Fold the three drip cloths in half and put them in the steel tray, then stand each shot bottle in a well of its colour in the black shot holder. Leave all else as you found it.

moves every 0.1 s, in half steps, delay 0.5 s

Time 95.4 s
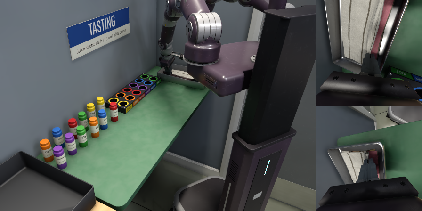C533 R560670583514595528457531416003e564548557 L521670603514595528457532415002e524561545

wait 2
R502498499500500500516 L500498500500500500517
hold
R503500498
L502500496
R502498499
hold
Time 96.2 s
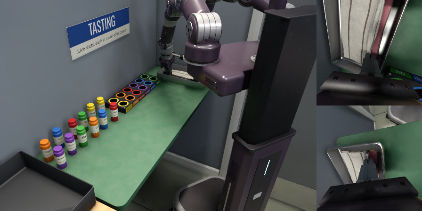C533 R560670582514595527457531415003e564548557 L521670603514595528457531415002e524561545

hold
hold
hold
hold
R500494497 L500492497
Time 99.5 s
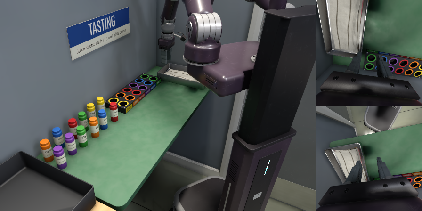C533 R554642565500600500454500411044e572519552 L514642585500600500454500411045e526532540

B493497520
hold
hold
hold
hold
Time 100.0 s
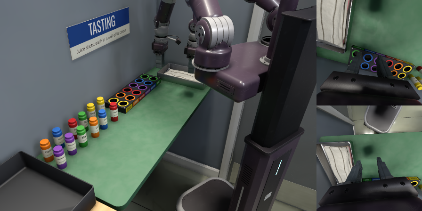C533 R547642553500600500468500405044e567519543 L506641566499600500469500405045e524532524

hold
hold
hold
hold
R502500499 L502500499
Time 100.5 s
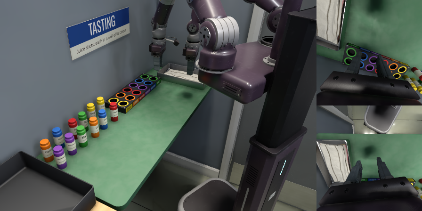C533 R546642551500600499472500404044e567519542 L503642563500600500472500404045e524533521

R502510499e500512500 L502508499e500512500
R503524498e500528500 L503524498e500528500
R502538499e498540501 L502538499e498542501
R500548500e495548504 L500548500e498548504
R502548499e495548504 L502548499e498548504
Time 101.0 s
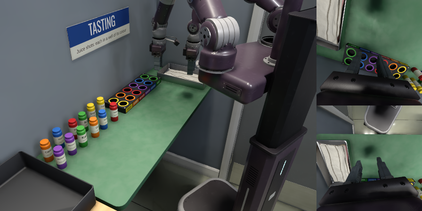C533 R546642551500600500472500404044e567519542 L504642563500600500472500404045e524532521

R502540499e498542501 L502540499e500542500
R502536499e500540500 L502536499e500540500
R503538498e500542500 L503538498e500542500
R502540499e500542500 L502538499e500542500
R502540499e500542500 L502538499e500542500
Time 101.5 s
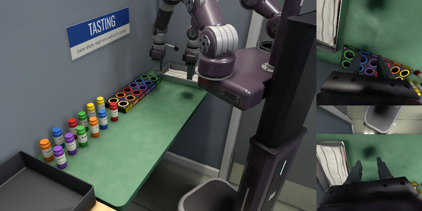C533 R546650551500600500472500404044e566527542 L504650563500600500472500404045e524541521

R502532499e504536499 L502532499e499538498
R502518499e506524498 L502518499e500526497
hold
hold
hold
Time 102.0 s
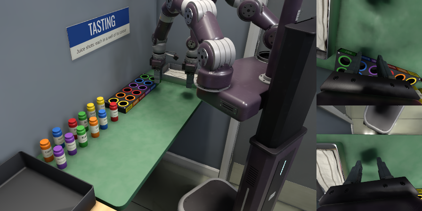C533 R546662551500600500472500404044e566539542 L504662563500600500472500404045e524552522

hold
hold
R503496500 L501496494
R504492499500502500500 L500494487
R507488502500504500500 L498488477501502502500
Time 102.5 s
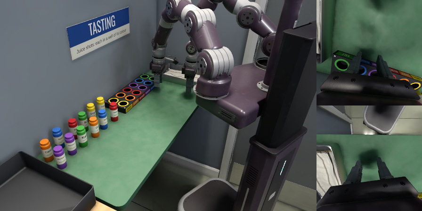C533 R546667551500600500472500404044e567544541 L504667563500600500472500404045e524557521

R510484503500504500500 L495484466501504504500
R512478506500506500500 L492478456502504506500
R516472508500508500500 L489474448502504506500
R520468510500510500500 L484472439502506506500
R520468513502510499500 L482472436502506506500
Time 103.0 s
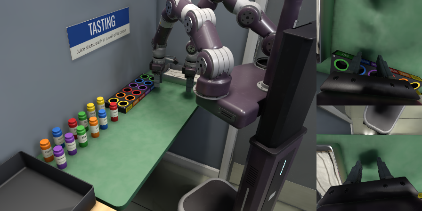C533 R546666551500600500471500404044e567543542 L504666562500600500472500404045e524556520

R521470512502510499500 L476472435500506507500
R522472513500510500500 L476476435500506507500
R524474515500512500500 L475480436500504507500
R524476515500512500500 L471484439502504509500
R525480514500510500500 L469488438502504509500
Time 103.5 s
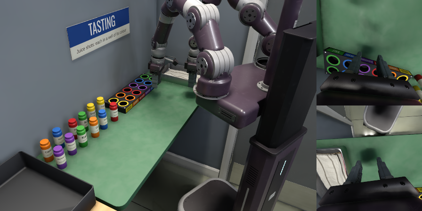C533 R550660553500600499465499406044e572538542 L501661549495600503468501405045e523547512

R526480515500510500500 L466490438503504508500
R526482515502510499500 L463492440503504508500
R525482516502510499500 L461492442502504509500
R526482518500510500500 L458492441500504507500
R529484518500512500500 L455492444502504509500
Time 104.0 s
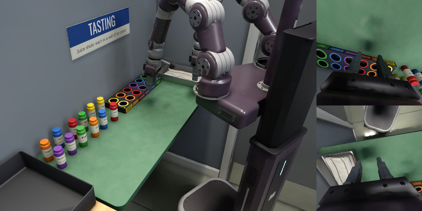C533 R556653557500600500455500411044e579532543 L493655532488599505463500407045e521538501

R530486517500512500500 L452492446502504509500
R530486520500510500500 L447492447504504509500
R530486520502510499500 L446494448504502509500
R530488520502510499500 L443494451502502509500
R530490520500510500500 L445494454502502509500
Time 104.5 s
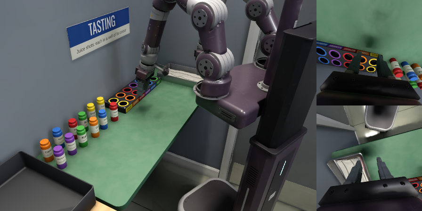C533 R562648561500600500447500415044e586527545 L483653516482598509459501409045e517535490

R529492518500510500500 L449494459503502508500
R524496515502508499500 L455494466502502506500
R518498511 L465494474502500506500
R512498506500504500500 L475494484
R510498503 L486496488
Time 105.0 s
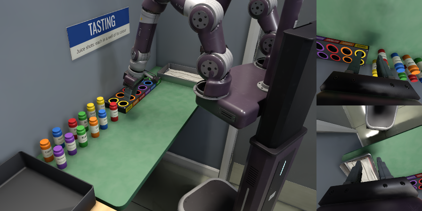C533 R570644567500600500438500421044e593524547 L469652501475596513456500410045e509534481

hold
R503498500
hold
hold
L500502500
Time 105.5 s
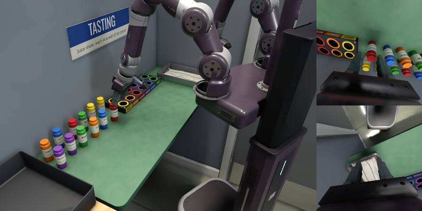C533 R576643571500600500433500426044e596523549 L458652493470594516455500411045e502534475

L497508500
L494516502
L492522503
L491524502501502502500
L491524502
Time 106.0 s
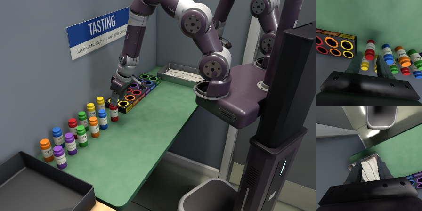C533 R576643571500600500433500426044e597523549 L457652492470594515455500411045e501534475

L492524503
L494524502
L493524500
L491522502
L494518502
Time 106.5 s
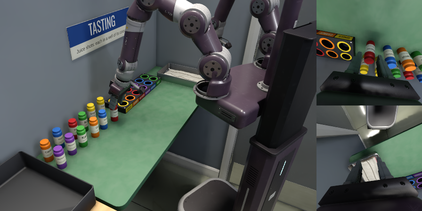C533 R576643571500600500433500426044e597523549 L455658493470594516454500411045e498539475

L497510502
hold
hold
hold
L502498499
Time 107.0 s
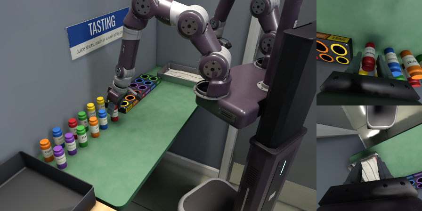C533 R576643571500600500433500426044e597523549 L452665493470594516454500411045e494546477

L502498499498500501497
hold
L503498500500500500497
L502498499
L502498499500500500497
hold
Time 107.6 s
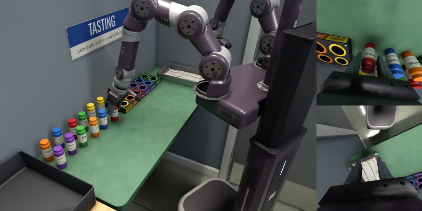C533 R576643571500600500433500426044e597523549 L452666494470594516454500411045e494547477

L503498500500500500497
hold
hold
L502498499500500500497
hold
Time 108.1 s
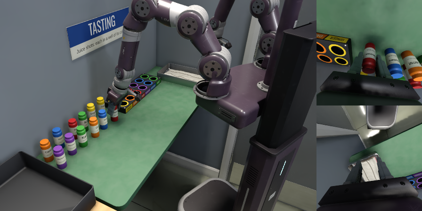C533 R576643571500600500433500426044e597523549 L452666494470594516454500411037e494547477

hold
L504492499
L504484499
L503470500
L501460502
L504454505
L506456508
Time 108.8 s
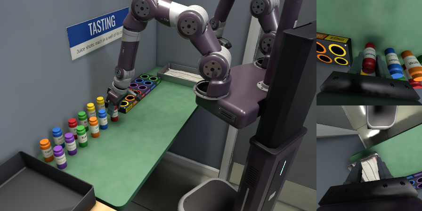C533 R576643571500600500433500426044e597523549 L452666494470594515454500411037e494547477

L509466516
L512478526
L514482542
L517484555
L518488567
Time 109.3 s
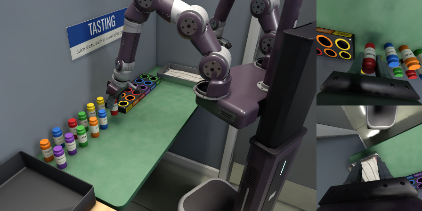C533 R576643571500600500433500426044e597523549 L452657494469594515454500411037e496540477

L520490573
L521492577
L519494576
L517496572
L513498570
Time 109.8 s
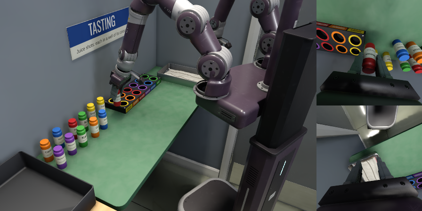C533 R576643571500600500433500426044e597523549 L455651505469594515454499411037e501535482

L509500568
L507504570
L505504569
L504506565
L503510558
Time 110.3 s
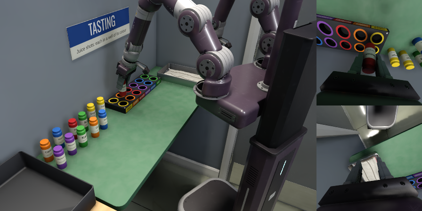C533 R576643571500600500433500426044e597523549 L459650526469594515454499411037e506537493

L502512546
L503514530
L504518519
L504516509
L502510503
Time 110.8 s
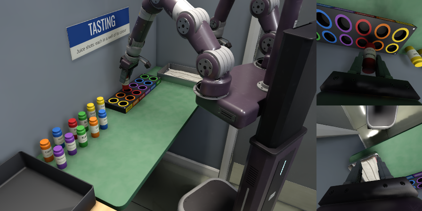C533 R576643571500600500433500426044e597523549 L460652545470594515454499411037e508543504

L501504502
hold
hold
hold
hold
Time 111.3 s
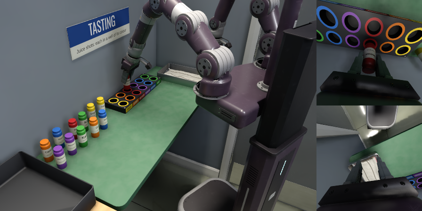C533 R576643571500600500433500426044e597523549 L461656552470594515454500411037e508549509

L500500497
hold
L500504497
L503506498
L503506498
L502506499
L502506499
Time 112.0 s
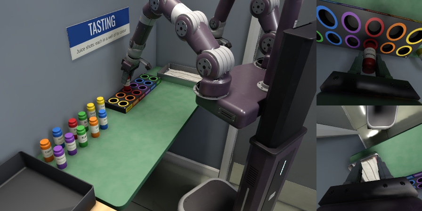C533 R576643571500600500433500426044e597523549 L461657552469594516454500411037e508550510

L503506498
L503506498
L502504499
hold
hold
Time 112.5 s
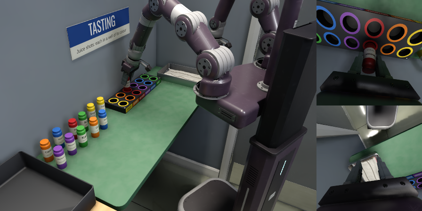C533 R576643571500600500433500426044e597523549 L461659552469594516454500411037e508551510

hold
L502500499
L502504499
L502506499
L502508499
L502508499
L502508499
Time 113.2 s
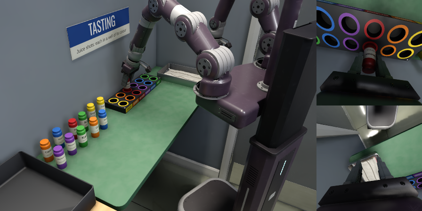C533 R576643571500600500433500426044e597523549 L461661552469594516454500411037e507552511

L503508498
L502506496
hold
hold
hold
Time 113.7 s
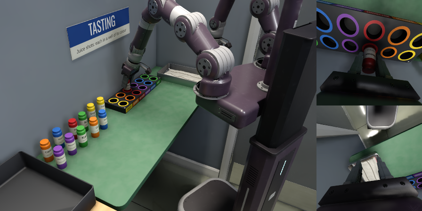C533 R576643571500600500433500426044e597523549 L461663552469594516454500411037e507554511

L502502499500500500507
hold
hold
hold
hold
hold
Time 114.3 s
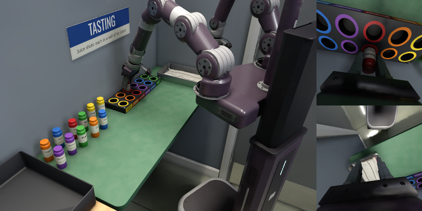C533 R576643571500600500433500426044e597523549 L461664552469594516454500411037e506555512

L505492496
L506484495
L511472494
L512458493
L518444487
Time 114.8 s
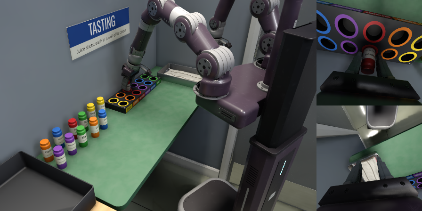C533 R576643571500600500433500426044e597523549 L460665552469594516454500411044e506555512

L518434481
L514440469
L506454455
L498470441
L493484428
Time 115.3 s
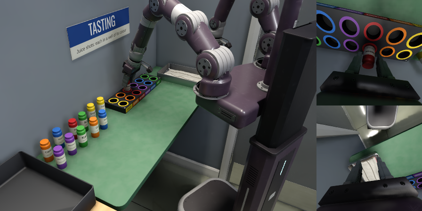C533 R576643571500600500433500426044e597523549 L462659551469594516454500411044e508550510

L487492417
L481492409
L479492408
L477494407
L475496411498498501500
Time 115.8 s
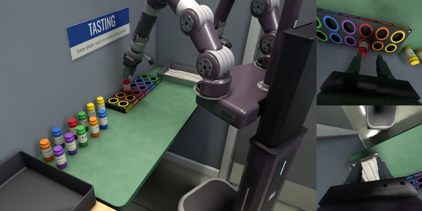C533 R576643571500600500433500426044e597523549 L465645541469594516454500411044e512537501

L476498415
L479500428497498500500
L481502439497500500500
L482502446e493506470
L480506437e482504466
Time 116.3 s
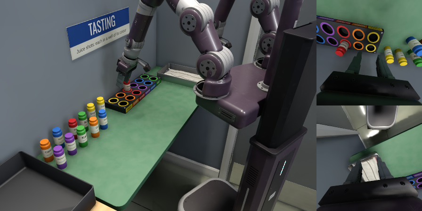C533 R576643571500600500433500426044e597523549 L460644518470594516454500411044e508531488

L478510421500500497500e475510454
L477518407e470514447
L479520416e471516452
L481516439e476514465
L485514454e481514474
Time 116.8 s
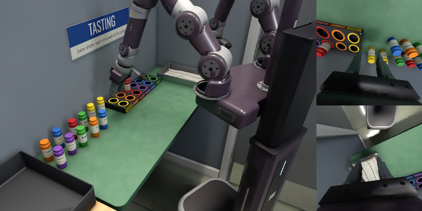C533 R576643571500600500433500426044e597523549 L455645500468594514455498411044e504530479

L492508469e487510482
L496504481e493506490
L497500490e496502495
Le498502501
Le500500503
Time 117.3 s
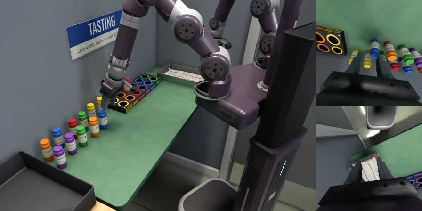C533 R576643571500600500433500426044e597523549 L448650479468594514455498411044e497533467

Le500500503
Le501500502
Le501500502
Le501500502
Le498500501
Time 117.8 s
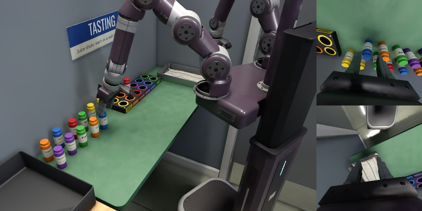C533 R576643571500600500433500426044e597523549 L446652474468594513455497411044e495535464

Le498500501
Le500502503
Le501500502
hold
hold
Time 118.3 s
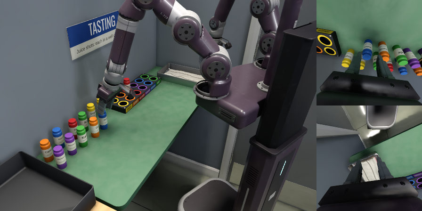C533 R576643571500600500433500426044e597523549 L446652474468594513455497411044e495535464

L500500500
L499504498
L499506498
L500506500
hold
hold
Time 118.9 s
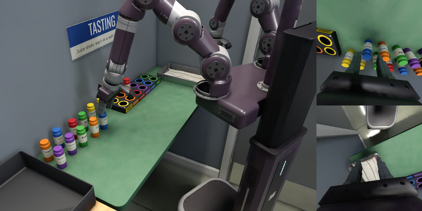C533 R576643571500600500433500426044e597523549 L446652474468594513455497411044e495535464

hold
L502496503
L505496506502500499500
L506498508503500498500
L504500509503500498500
